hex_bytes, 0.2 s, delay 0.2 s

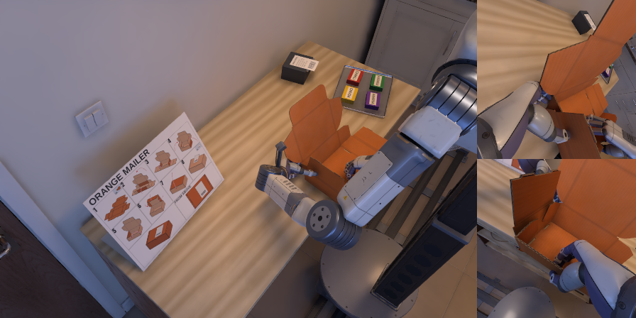R 420 1082 741, -9 96 -26, -81 8 58, 10, tips 17 39 121, 20 59 122, 4 69 124, -11 93 118, -27 79 110. L 238 1025 766, 92 36 14, 32 -51 -80, 81, tips 14 -2 125, 21 -99 125, 4 -97 125, -13 -93 122, -28 -94 107. Base. Camera 1103, 0 78 62, 100 0 0

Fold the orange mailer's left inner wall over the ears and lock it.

7FD8267F384A80D8115427F878E7F280081780280082E7FD7F581080180080080080A8828288DE8B689B5C48017D77FA7FE8267FE7FE820800800819800801819805800800800
